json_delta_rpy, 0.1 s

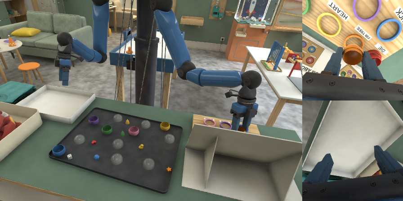R 478 -145 134, 31 5 -95, 39 90 18, 94. L 255 757 95, 11 13 -99, -76 65 0, 45. Base. Camera 994 745 625, -71 -44 -55, -55 84 4

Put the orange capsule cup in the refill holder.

{"left": {"grip": 0.37}}
